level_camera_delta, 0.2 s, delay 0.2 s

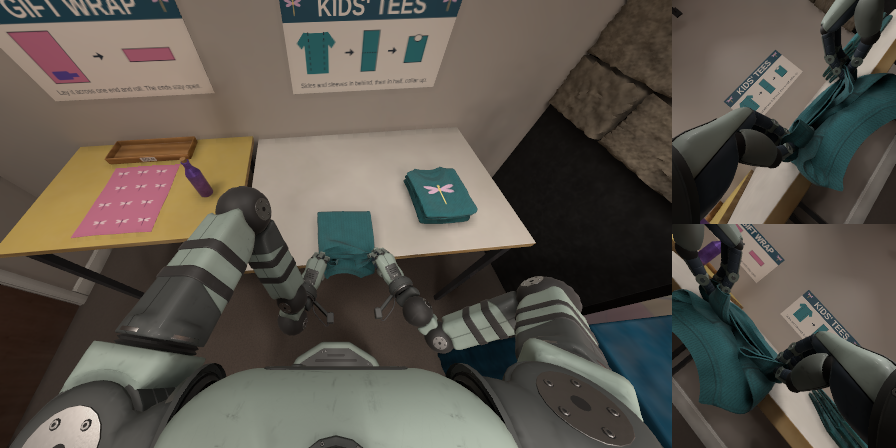R 114 643 298, -27 74 62, -28 -68 68, 0, tips 12 41 101, 19 49 106, 3 49 106, -11 45 102. L -34 641 285, 20 75 63, -24 66 -71, 0, tips 12 -40 101, 18 -50 106, 3 -47 105, -11 -46 102. Base. Head 0 56. Camera 675, 0 83 56, 100 0 0

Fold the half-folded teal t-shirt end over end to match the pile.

R499497500500500500516t501484504i498503500m500503499r500507500 L501498500500500500516t500516504i500499499m500494500r500494500 B500500500
